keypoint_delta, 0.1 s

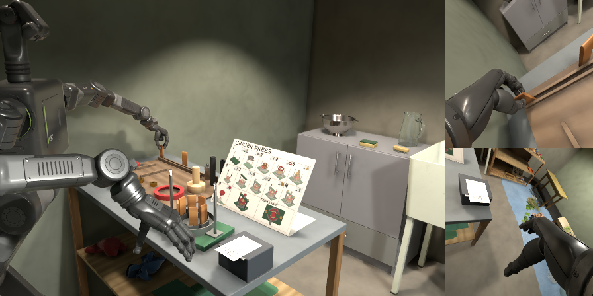R -127 443 704, 0 100 0, 100 0 -4, 96, tips 15 -12 123, 21 106 124, 4 106 125, -13 107 122, -28 104 102. L -327 548 1887, 0 100 -1, -74 0 -68, 12, tips 15 -33 125, 24 -61 125, 7 -60 125, -10 -41 66, -22 -39 59. Base. Camera 1434, 0 28 96, 100 -1 0

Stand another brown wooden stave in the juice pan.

R500500500t500500500 L500500500506500506493500494t500495500i500505500m500505500r500500500l500500500 B500500500
